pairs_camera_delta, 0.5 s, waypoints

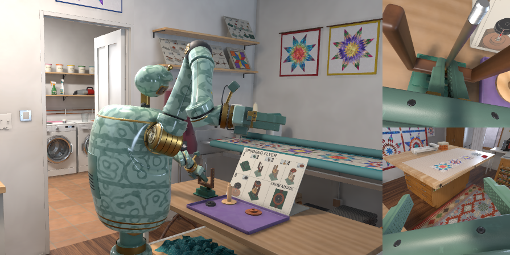R 233 -9 921, 98 15 -14, -12 -15 -98, 110. L 78 294 1937, 57 61 54, 63 9 -77, 7. Base. Camera 1411, 2 -99 -11

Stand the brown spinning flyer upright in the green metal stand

R: position x=+0 y=+0 z=+0 | L: position x=+0 y=+12 z=+1 rotation rx=-0.2 ry=+0.1 rz=-0.1 grip=-7 | base forward=+0 left=+0 turn_left=+0.0
